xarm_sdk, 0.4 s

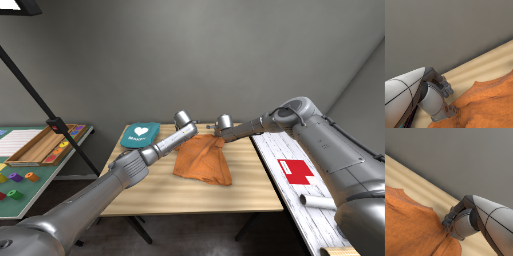R 822 -191 26, 2 -1 -100, 99 -14 2, 0, tips 19 52 131, 26 60 136, 6 55 134, -11 53 132. L 822 42 54, 1 0 -100, -96 -27 -1, 28, tips 15 -29 134, 25 -73 136, 7 -73 135, -11 -73 131. Base. Camera 143 -4 676, 76 -2 -65, -3 -100 0
right.set_servo_cartesian([822.0, -191.2, 25.9, 178.8, 0.2, 82.1])
right.set_gripper_position(0)
right.move_thumb(19.1, 52.3, 131.1)
right.move_index(26.3, 60.1, 136.0)
right.move_middle(6.3, 54.8, 133.8)
right.move_ring(-11.1, 53.1, 131.5)
left.set_servo_cartesian([822.1, 42.2, 53.8, -179.2, 0.0, -74.5])
left.set_gripper_position(226)
left.move_thumb(15.0, -28.9, 134.1)
left.move_index(24.7, -72.6, 135.6)
left.move_middle(6.9, -72.6, 135.5)
left.move_ring(-11.5, -72.9, 131.3)
base.move(0.0, 0.0, 0.0)

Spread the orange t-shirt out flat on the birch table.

right.set_servo_cartesian([822.0, -191.0, 26.0, 178.8, 0.3, 82.1])
right.set_gripper_position(4)
right.move_thumb(19.8, 64.5, 125.5)
right.move_index(21.9, 45.4, 130.0)
right.move_middle(6.0, 53.1, 132.0)
right.move_ring(-11.1, 53.0, 131.5)
left.set_servo_cartesian([823.4, 37.5, 31.9, -178.9, -0.1, -70.5])
left.move_thumb(15.3, -29.0, 134.2)
left.move_index(24.7, -72.7, 135.6)
left.move_middle(6.9, -72.1, 135.5)
left.move_ring(-11.4, -73.0, 131.3)
base.move(-0.1, -0.1, 0.0)
